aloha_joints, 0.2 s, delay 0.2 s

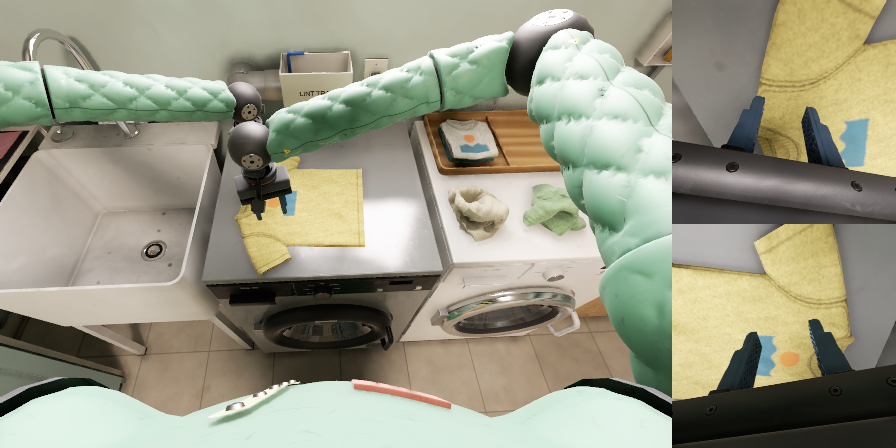R joints 85 12 -108 107 -102 73 -100, 586 159 99, 0 0 -100, -32 95 0, 50. L joints 85 43 -110 98 82 -67 35, 775 220 56, 0 0 -100, -40 -92 0, 40. Torso joints 826. Base. Head 0 56. Camera 138 4 722, 55 0 -83, 0 -100 0
[1.477, 0.746, -1.926, 1.712, 1.424, -1.166, 0.605, 0.36, 1.481, 0.207, -1.893, 1.875, -1.775, 1.278, -1.751, 0.45, 0.826, 0.000, 0.000, 0.000, 0.001, 0.977]

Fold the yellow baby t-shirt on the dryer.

[1.472, 0.739, -1.926, 1.702, 1.424, -1.163, 0.575, 0.36, 1.445, 0.135, -1.905, 1.805, -1.799, 1.260, -1.785, 0.41, 0.826, 0.000, 0.000, 0.000, 0.001, 0.977]
